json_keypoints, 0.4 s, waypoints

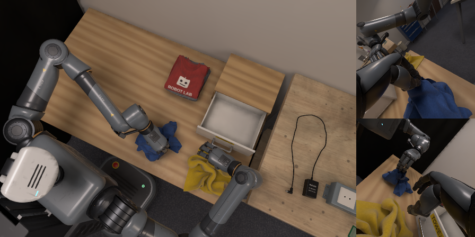R 425 -351 132, 3 43 -90, 8 90 43, 45, tips 17 16 123, 26 77 125, 6 77 125, -15 78 121. L 335 -164 118, -2 -10 -100, 14 99 -10, 0, tips 16 -38 124, 24 -50 125, 6 -51 125, -13 -48 121. Base. Camera 221 -353 1196, 25 18 -95, 58 -81 0
{"right": {"points": [421.5, -402.2, 240.0, 422.5, -379.8, 117.7, 427.6, -321.6, 145.5], "thumb": [16.7, 16.0, 123.5], "index": [26.3, 77.0, 124.5], "middle": [5.6, 77.2, 124.7], "ring": [-15.4, 78.1, 120.9]}, "left": {"points": [337.0, -151.8, 237.7, 336.1, -153.7, 117.3, 333.4, -173.4, 119.3], "thumb": [15.6, -37.6, 124.0], "index": [23.7, -50.2, 124.8], "middle": [5.6, -50.5, 124.8], "ring": [-12.6, -47.5, 121.3]}, "base": [0.0, 0.0, 0.000]}

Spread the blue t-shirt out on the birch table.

{"right": {"points": [421.6, -402.0, 239.9, 422.5, -379.9, 117.6, 427.6, -321.5, 145.4], "thumb": [16.7, 15.7, 123.5], "index": [26.4, 77.1, 124.5], "middle": [5.6, 76.7, 124.7], "ring": [-15.5, 77.9, 120.9]}, "left": {"points": [329.4, -90.7, 272.3, 328.5, -99.6, 152.2, 328.6, -119.5, 155.3], "thumb": [20.2, -68.4, 109.5], "index": [22.7, -33.1, 116.7], "middle": [5.6, -41.7, 120.0], "ring": [-13.0, -47.4, 121.3]}}
